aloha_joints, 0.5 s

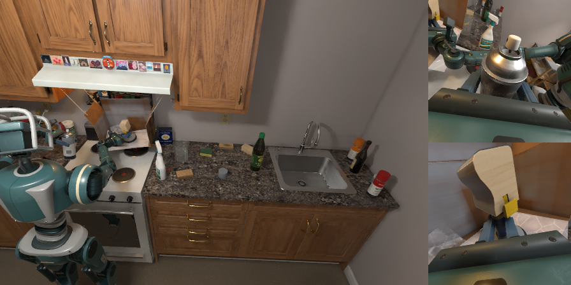R joints 59 -9 -44 33 -65 -71 -84, 739 -160 1123, 75 -65 11, -65 -76 1, 20. L joints 51 39 -31 98 -61 79 -37, 452 87 1213, -12 -93 -33, -97 5 22, 66. Torso joints 503. Base. Camera -702 -744 2058, 83 -3 -56, 1 -100 6
[0.884, 0.675, -0.538, 1.710, -1.069, 1.381, -0.644, 0.60, 1.032, -0.155, -0.772, 0.575, -1.139, -1.247, -1.475, 0.19, 0.503, 0.000, 0.000, 0.000]

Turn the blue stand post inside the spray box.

[0.886, 0.676, -0.537, 1.709, -1.067, 1.382, -0.643, 0.51, 1.042, -0.169, -0.775, 0.525, -1.145, -1.244, -1.440, 0.00, 0.503, 0.000, 0.000, 0.000]
